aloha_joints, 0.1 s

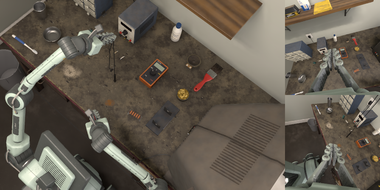R joints 120 28 -53 102 -71 91 31, 406 42 1092, 36 59 -72, 85 -52 1, 1. L joints 152 14 -109 38 -70 86 21, 646 160 1283, 79 -4 -61, -4 -100 0, 2. Torso joints 126. Camera 155 -328 2394, 32 19 -93, 65 -76 7
[2.646, 0.240, -1.896, 0.660, -1.215, 1.508, 0.360, 0.02, 2.091, 0.483, -0.925, 1.775, -1.243, 1.591, 0.547, 0.01, 0.126]

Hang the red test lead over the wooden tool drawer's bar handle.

[2.646, 0.239, -1.896, 0.659, -1.215, 1.508, 0.360, 0.04, 2.095, 0.494, -0.889, 1.848, -1.175, 1.598, 0.591, 0.05, 0.125]
